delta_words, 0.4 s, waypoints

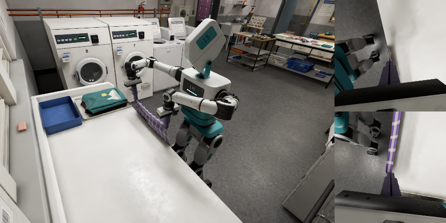R -209 727 1217, 14 99 -7, -80 7 -59, 2. L 35 726 881, -2 99 15, -85 6 -53, 3. Base. Camera 1731, 3 57 82, 100 -6 0

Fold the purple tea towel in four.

R left 46 down 29 near 34 tipleft 1 close 1 L left 45 down 30 near 34 tipleft 1 open 1
